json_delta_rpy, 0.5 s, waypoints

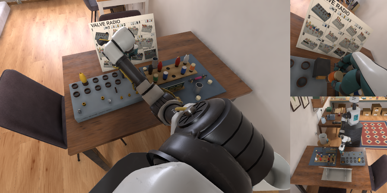R 515 -461 190, -1 0 -100, 62 -78 0, 22, tips 15 26 124, 24 63 125, 6 63 126, -10 43 56, -22 42 51. Base. Head -49 53. Camera 55 -61 698, 37 -45 -81, -75 -66 2

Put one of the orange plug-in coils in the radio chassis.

{"arm": {"position": {"x": 116.0, "y": 158.2, "z": 28.2}, "rotation": {"roll": 0.2, "pitch": -0.2, "yaw": 28.8}, "grip": 0.08, "thumb": {"thumb_x": 1.0, "thumb_y": 19.5, "thumb_z": -5.9}, "index": {"index_x": -1.6, "index_y": -8.2, "index_z": -2.7}, "middle": {"middle_x": -0.6, "middle_y": -9.8, "middle_z": -3.9}, "ring": {"ring_x": -0.2, "ring_y": 0.3, "ring_z": -0.2}, "little": {"little_x": 0.4, "little_y": -0.1, "little_z": 0.0}}, "base": {"forward": -0.1, "left": -0.1, "turn_left": 0.0}, "head": {"pan": 0.0, "tilt": -0.1}}
